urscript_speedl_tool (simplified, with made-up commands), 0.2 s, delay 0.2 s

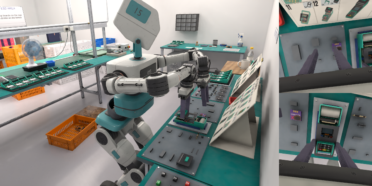R 246 544 984, 0 100 1, -51 0 -86, 68. L 399 531 1091, 15 98 -9, -51 0 -86, 52. Base. Camera 1361, -1 39 92, 100 3 0

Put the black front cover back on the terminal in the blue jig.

right: speedl(in_tool([0.004, 0.001, 0.041, 0.00, 0.00, 0.00]), a=5)
right: rq_move(139)
left: speedl(in_tool([0.000, 0.000, 0.000, 0.00, 0.00, 0.00]), a=5)
left: rq_move(151)
set_base([0.000, 0.000, 0.00])
